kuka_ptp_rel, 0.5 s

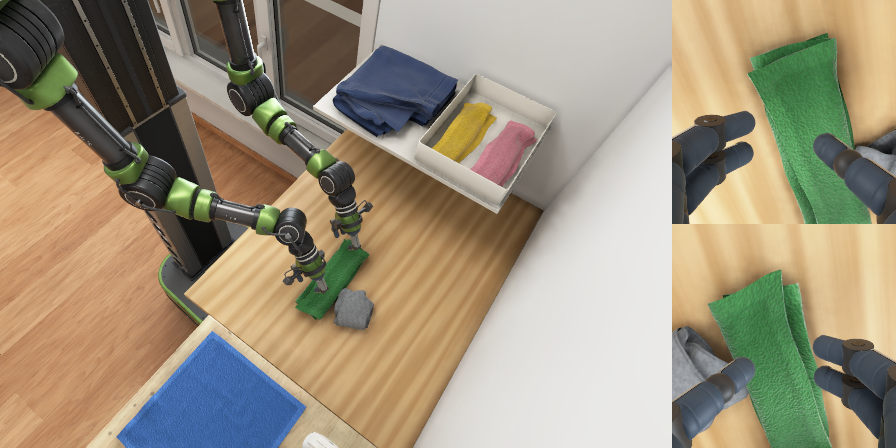R joints -31 11 71 -29 -51 -133, 534 -2 112, 0 -1 -100, -100 8 0, 39, tips 0 -29 146, 12 28 147, -12 28 147. L joints -4 0 85 11 -46 162, 521 172 114, 0 0 -100, 95 -30 0, 40, tips 0 29 146, 12 -28 147, -12 -28 147. Torso joints 841. Base. Camera 858 -365 1241, -30 42 -85, 77 64 5

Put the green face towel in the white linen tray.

R: PTP_REL {A1 -0.06, A2 -0.09, A3 -0.21, A4 -0.17, A5 0.24, A6 0.27}
L: PTP_REL {A1 -0.06, A2 0.07, A3 -0.41, A4 0.02, A5 0.35, A6 -0.02}
L: GRIP(39.3)
